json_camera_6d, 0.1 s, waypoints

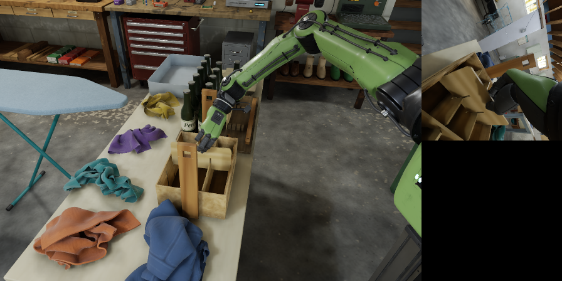R -32 22 951, -51 66 55, -17 54 -82, 0, tips 16 39 124, 25 53 126, 7 54 125, -10 43 56. Base. Camera 773, 1 -79 -61
{"arm": {"position": [-0.032, 0.022, 0.951], "rotation": [0.842, 0.514, 0.166, -0.171, 0.544, -0.822], "gripper": 0.000, "thumb": [0.016, 0.039, 0.124], "index": [0.025, 0.053, 0.126], "middle": [0.007, 0.054, 0.125], "ring": [-0.010, 0.043, 0.056]}, "base": [0.000, 0.000, 0.000]}

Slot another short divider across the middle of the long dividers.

{"arm": {"position": [-0.032, 0.026, 0.954], "rotation": [0.840, 0.518, 0.161, -0.178, 0.543, -0.821], "gripper": 0.000, "thumb": [0.018, 0.053, 0.119], "index": [0.022, 0.044, 0.123], "middle": [0.006, 0.048, 0.123], "ring": [-0.010, 0.042, 0.056]}, "base": [0.000, 0.000, -0.001]}
